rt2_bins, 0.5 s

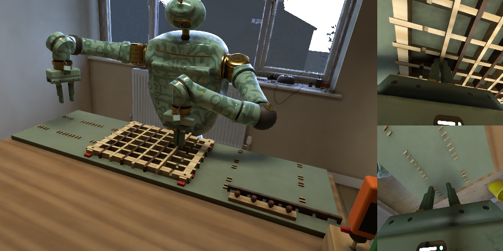R 480 -359 905, 0 0 -100, 93 -36 0, 30. L 473 135 820, 0 0 -100, 0 -100 0, 7. Base. Camera 1196 416 1231, -87 -30 -39, -36 93 8

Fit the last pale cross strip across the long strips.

0 128 128 128 128 128 128 186 128 128 119 128 127 128 255 128 128 128
